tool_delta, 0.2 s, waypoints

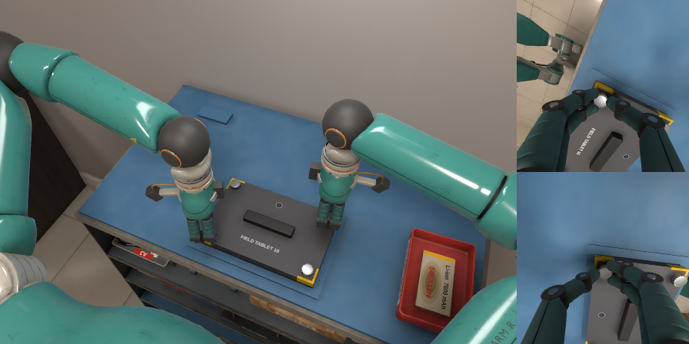R 111 646 400, 0 100 0, -24 0 -97, 9, tips 0 -13 145, 12 13 146, -12 14 146. L -117 647 376, 0 100 0, 1 0 100, 9, tips 0 13 145, 12 -14 147, -12 -12 147. Base. Camera 700, -3 79 61, 100 4 0

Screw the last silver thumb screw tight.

R501500500500500557491t500510495i500493497m500491496 L499500500500500558491t500488495i500512496m500512496 B500500500
